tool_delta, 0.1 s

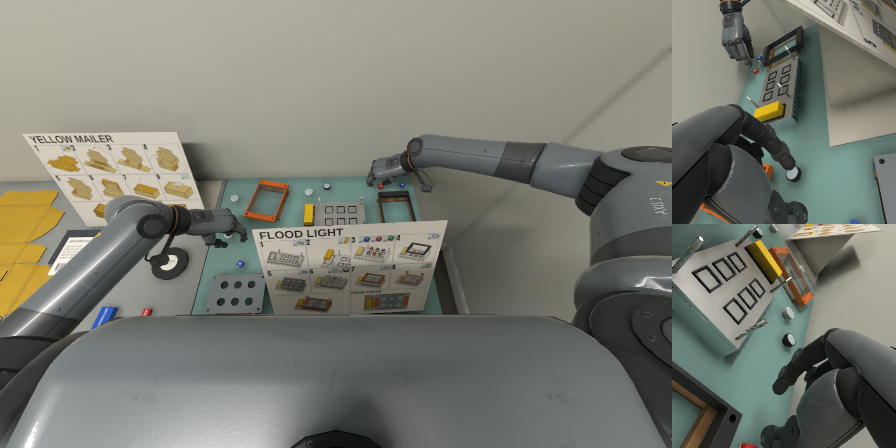R 146 618 495, -5 95 31, -100 -6 3, 17, tips 17 23 123, 26 70 125, 6 44 75, -13 40 66. L -281 558 249, 0 100 0, -87 0 -49, 18, tips 17 -22 124, 26 -71 125, 6 -44 75, -13 -40 67. Base. Head 0 62. Camera 689, 0 88 47, 100 0 0

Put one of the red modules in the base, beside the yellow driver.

R491479505497497499501t500499500i501501500m500500500r500500500 L500500500t500500500i500500500m500500500r500500500 E500500
